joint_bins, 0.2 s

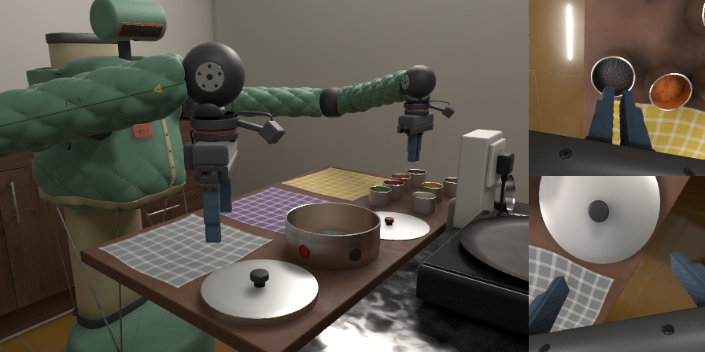R joints 94 63 -81 95 93 -102 3, 789 -471 913, 0 0 -100, 50 -87 0, 110. L joints 86 45 -74 89 86 -102 28, 872 297 862, 0 0 -100, -26 -97 0, 8. Torso joints 447. Base. Camera 1189 -959 1146, -53 81 -26, 84 54 -2

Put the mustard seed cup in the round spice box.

128 128 128 128 128 128 128 255 127 128 128 127 127 129 127 21 128 128 128 128
